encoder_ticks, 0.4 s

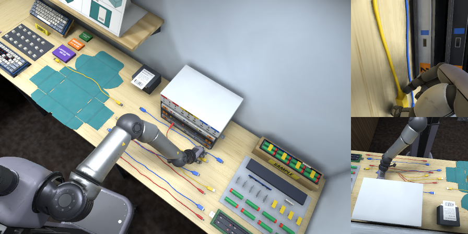R joints 92 5 -39 88 -8 34 8, 468 -481 12, -4 -56 -83, 100 -7 0, 13, tips 13 21 104, 13 57 106, 5 37 63, -9 34 55. Torso joints 833. Base. Camera 81 -431 1130, 44 12 -89, 36 -93 5
3095,2104,1609,3053,1954,2440,2134,13,13,21,104,13,57,106,5,37,63,-9,34,55,833,0,0,2048

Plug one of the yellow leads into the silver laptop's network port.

3091,2107,1610,3048,1954,2439,2134,7,13,25,104,13,52,105,5,37,62,-9,34,55,833,0,0,2048
